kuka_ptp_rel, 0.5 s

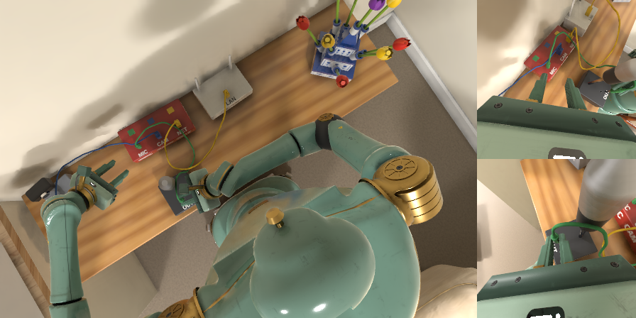R joints 35 9 -82 101 45 -63 23, 273 166 110, 12 66 -74, 98 -18 0, 13. L joints 20 58 -30 101 109 -68 -35, 438 268 174, 25 -63 -74, -93 -37 0, 36. Torso joints 442. Base. Camera 205 26 1227, 7 -5 -100, -54 -84 0

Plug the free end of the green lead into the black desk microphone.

R: PTP_REL {A1 0.07, A2 -0.05, A3 -0.15, A4 -1.81, A5 -0.02, A6 1.93, A7 -1.48}
R: GRIP(0.0)
